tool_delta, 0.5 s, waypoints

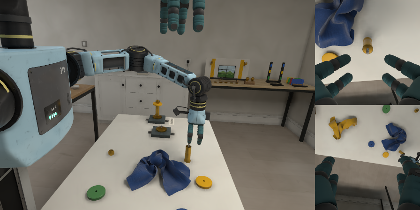R 36 -27 366, 0 100 0, -8 0 100, 112, tips 19 -66 131, 19 66 131, -19 66 131, -19 -66 131. L 158 371 676, 0 100 1, 20 -1 98, 52, tips 19 34 117, 19 -34 117, -19 -34 117, -19 34 117. Base. Camera 475, 1 32 95, 100 -3 0

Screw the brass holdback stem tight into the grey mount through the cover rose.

R500500500 L500500517501500501485t500492496i500510496m500510496r500490496 B500500500
